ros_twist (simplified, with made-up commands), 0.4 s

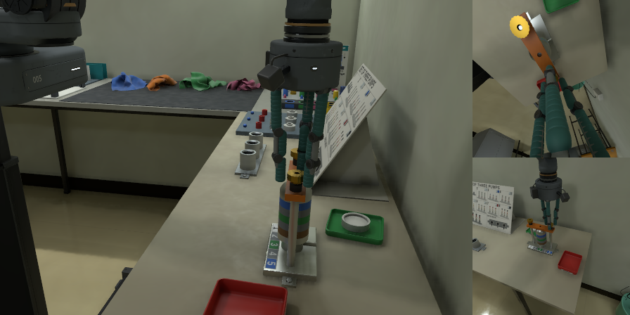R 650 -109 185, 0 0 -100, 97 26 0, 36. Base. Camera 658 -694 429, -17 92 -36, 98 18 1

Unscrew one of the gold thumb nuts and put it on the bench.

twist: {linear: {x: 0.000, y: 0.001, z: 0.000}, angular: {x: 0.00, y: 0.00, z: -2.20}}
gripper: {position: 0.036}
cmd_vel: {linear: {x: 0.000, y: 0.000}, angular: {z: 0.000}}
